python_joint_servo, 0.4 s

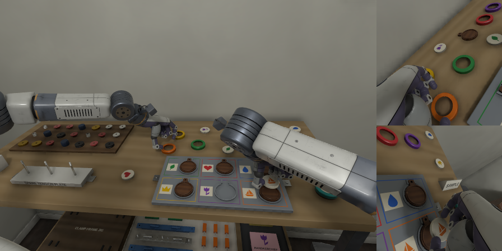R joints 87 58 -81 122 56 -109 98, 500 -303 47, -6 -7 -100, 72 -69 1, 22, tips 16 21 107, 17 72 108, 7 44 66, -10 41 59, -22 40 53. L joints 101 30 -108 87 86 -41 48, 641 34 27, -10 -25 -96, -94 35 0, 35, tips 15 -12 112, 15 -82 113, 6 -43 74, -10 -40 66, -22 -39 60. Torso joints 566. Base. Camera 80 -226 458, 82 26 -51, 26 -96 -7
right.servo_j([1.516, 1.018, -1.420, 2.127, 0.970, -1.907, 1.702])
right.gripper.move(0.022)
right.move_thumb(0.016, 0.021, 0.107)
right.move_index(0.017, 0.072, 0.108)
right.move_middle(0.007, 0.044, 0.066)
right.move_ring(-0.010, 0.041, 0.059)
right.move_little(-0.022, 0.040, 0.053)
left.servo_j([1.768, 0.522, -1.876, 1.526, 1.497, -0.723, 0.833])
left.gripper.move(0.035)
left.move_thumb(0.015, -0.012, 0.112)
left.move_index(0.015, -0.082, 0.113)
left.move_middle(0.006, -0.043, 0.074)
left.move_ring(-0.010, -0.040, 0.066)
left.move_little(-0.022, -0.039, 0.060)
torso.move(0.566)
base.move(0.000, 0.000, 0.000)

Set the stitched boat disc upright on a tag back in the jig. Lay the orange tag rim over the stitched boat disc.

right.servo_j([1.541, 0.996, -1.492, 2.117, 1.008, -1.958, 1.858])
right.gripper.move(0.007)
right.move_thumb(0.016, 0.024, 0.106)
right.move_index(0.017, 0.069, 0.107)
right.move_middle(0.007, 0.043, 0.067)
right.move_ring(-0.010, 0.042, 0.059)
right.move_little(-0.021, 0.040, 0.054)
left.servo_j([1.765, 0.521, -1.879, 1.528, 1.489, -0.719, 0.837])
left.gripper.move(0.036)
left.move_thumb(0.015, -0.013, 0.111)
left.move_index(0.016, -0.082, 0.113)
left.move_little(-0.021, -0.039, 0.060)
torso.move(0.569)
